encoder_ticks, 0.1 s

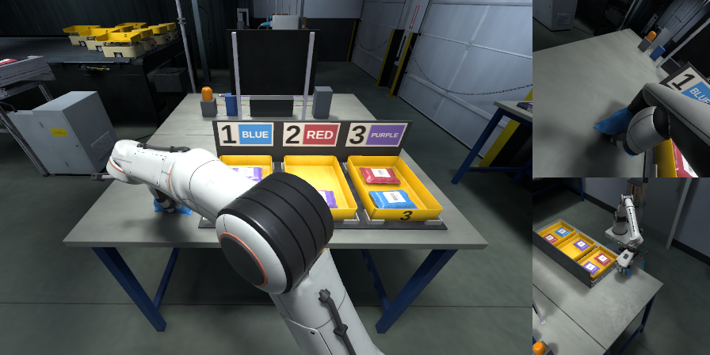R joints -49 27 81 -52 61 50, 583 474 26, 0 -1 -100, 100 0 0, 4, tips 20 42 178, 24 73 178, 9 61 101, -14 57 92, -30 56 83. Torso joints 339. Base. Head 0 38. Camera 28 158 568, 79 0 -62, 0 -100 0
1486,2352,2973,1453,2738,2621,4,20,42,178,24,73,178,9,61,101,-14,57,92,-30,56,83,339,0,0,2048,2049,2479

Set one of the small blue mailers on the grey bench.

1486,2352,2973,1453,2736,2622,27,21,22,178,22,104,181,8,61,104,-14,57,93,-30,56,84,339,0,0,2048,2050,2481
